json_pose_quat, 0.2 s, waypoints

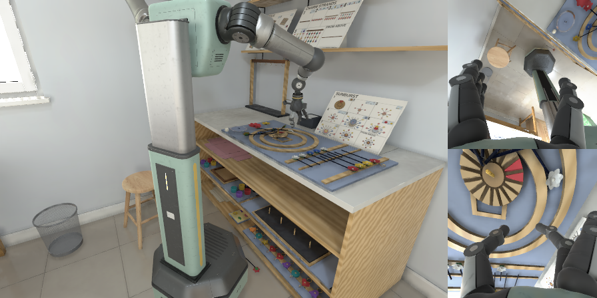R 598 -317 904, 7 -1 -100, 98 -20 7, 46, tips 0 -32 145, 23 102 130, 0 31 147, -23 102 130. L 411 329 1315, 0 0 -100, 0 -100 0, 126, tips 0 76 145, 23 -74 147, 0 -74 147, -23 -74 147. Base. Camera -782 -694 1308, 77 50 -38, 54 -84 -2
{"right": {"position": [0.598, -0.317, 0.904], "rotation": [0.025, 0.776, 0.630, 0.022], "gripper": 0.046, "thumb": [0.000, -0.032, 0.145], "index": [0.023, 0.102, 0.130], "middle": [0.000, 0.031, 0.147], "ring": [-0.023, 0.102, 0.130]}, "left": {"position": [0.411, 0.329, 1.315], "rotation": [0.001, -1.000, 0.000, 0.001], "gripper": 0.126, "thumb": [0.000, 0.076, 0.145], "index": [0.023, -0.074, 0.147], "middle": [0.000, -0.074, 0.147], "ring": [-0.023, -0.074, 0.147]}, "base": [0.000, 0.000, 0.000]}

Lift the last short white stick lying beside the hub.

{"right": {"position": [0.647, -0.310, 0.902], "rotation": [0.026, 0.780, 0.625, 0.022], "gripper": 0.045, "middle": [0.000, 0.030, 0.147], "ring": [-0.023, 0.102, 0.129]}, "left": {"position": [0.411, 0.330, 1.315]}}
